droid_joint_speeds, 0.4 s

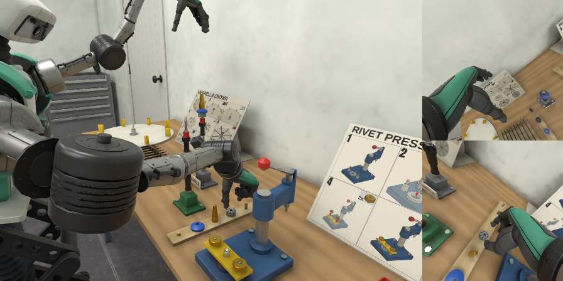R joints 85 61 -91 100 -108 41 -149, 566 -200 61, -6 17 -98, 96 30 -1, 24, tips 15 20 124, 15 74 126, 6 44 74, -10 40 66, -21 39 59. L joints 113 12 -31 58 37 -115 21, 599 157 534, 0 0 -100, -100 0 0, 96, tips 15 12 123, 21 -106 124, 4 -106 125, -13 -107 122, -28 -104 102. Torso joints 210. Base. Camera 211 -779 468, 42 85 -32, 90 -44 -1

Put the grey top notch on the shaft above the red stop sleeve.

[-0.03, -0.02, -0.01, -0.02, -0.04, -0.03, 0.02, 0.75, 0.000, 0.000, 0.000, 0.000, 0.000, 0.000, 0.000, 0.000, 0.000, 0.000, 0.000, 0.000, 0.000, 0.000, 0.000, 0.00, 0.00, 0.00, 0.00, 0.00, 0.00, 0.00, 0.00, 0.000, 0.000, 0.000, 0.000, 0.000, 0.000, 0.000, 0.000, 0.000, 0.000, 0.000, 0.000, 0.000, 0.000, 0.000, 0.000, 0.000, 0.000, 0.000]
